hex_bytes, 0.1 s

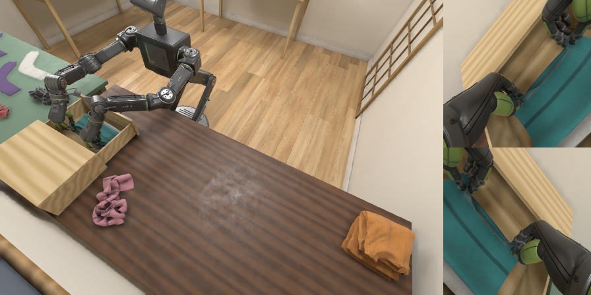R -738 823 664, 1 100 6, -20 6 -98, 1, tips 17 41 123, 21 57 126, 5 55 125, -13 57 122, -29 60 110. L -573 821 570, 5 100 4, 74 -6 67, 0, tips 16 -42 123, 22 -57 126, 4 -57 125, -13 -57 122, -30 -60 110. Base. Camera 886, 4 83 56, 100 -5 0

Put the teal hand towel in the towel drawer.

80280A7F77B87FF8029AD7F47DB7F97F78367EF7F882D7F380B7E27EA8008008008047EF7F48587F27FC98D7F48358007F97CE7FB80D7DA7FC800800800800800800800800800
